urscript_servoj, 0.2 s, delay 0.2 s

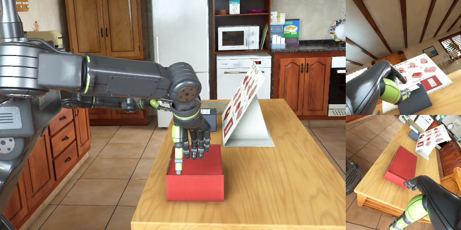R joints 114 56 -123 84 -46 63 118, 497 -290 171, -5 -8 -100, 25 96 -9, 96, tips 15 -12 123, 21 106 124, 4 106 125, -13 107 122, -28 104 102. L joints -7 54 11 62 -10 59 75, 465 526 102, 78 -46 -42, -45 5 -89, 6, tips 15 -31 124, 15 -62 126, 6 -44 75, -10 -40 66, -21 -39 60. Torso joints 471. Base. Camera 478 -1135 518, 0 96 -27, 100 -1 -4
servoj([1.9854, 0.9789, -2.1430, 1.4660, -0.8094, 1.0920, 2.0580]) # right
rq_move(0) # right
set_thumb([0.015, -0.012, 0.123]) # right
set_index([0.021, 0.106, 0.124]) # right
set_middle([0.004, 0.106, 0.125]) # right
set_ring([-0.013, 0.107, 0.122]) # right
set_little([-0.028, 0.104, 0.102]) # right
servoj([-0.1300, 0.9399, 0.1963, 1.0782, -0.1729, 1.0316, 1.3107]) # left
rq_move(238) # left
set_thumb([0.015, -0.031, 0.124]) # left
set_index([0.015, -0.062, 0.126]) # left
set_middle([0.006, -0.044, 0.075]) # left
set_ring([-0.010, -0.040, 0.066]) # left
set_little([-0.021, -0.039, 0.060]) # left
set_torso([0.471])
set_base([0.000, 0.000, 0.0000])

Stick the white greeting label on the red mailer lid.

servoj([1.9848, 0.9782, -2.1429, 1.4649, -0.8090, 1.0922, 2.0576]) # right
rq_move(2) # right
set_index([0.021, 0.105, 0.124]) # right
set_ring([-0.013, 0.106, 0.122]) # right
set_little([-0.028, 0.104, 0.103]) # right
servoj([-0.0505, 0.9245, 0.1417, 1.0165, -0.1937, 1.0482, 1.3030]) # left
set_index([0.016, -0.062, 0.125]) # left
set_little([-0.022, -0.039, 0.060]) # left
set_base([0.000, 0.000, -0.0001])
